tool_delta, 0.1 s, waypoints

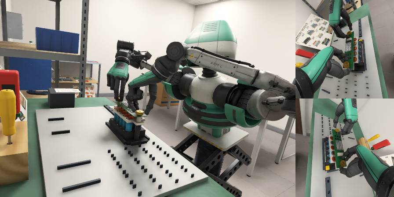R -87 183 732, 0 100 1, -5 1 -100, 29, tips 14 25 124, 24 69 125, 6 69 125, -10 41 60, -22 40 55. L 1 182 592, 0 100 -1, 86 -1 -50, 28, tips 16 -25 125, 24 -67 125, 6 -68 126, -10 -41 58, -22 -40 53. Base. Camera 313, 3 24 97, 99 -13 0

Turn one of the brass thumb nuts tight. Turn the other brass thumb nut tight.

R500500501500499407498t499499501i500500501m500499500r500500504l500499504 L501499501499501409501t499500500i500500500m500500500r500501507l501501506 B500500500
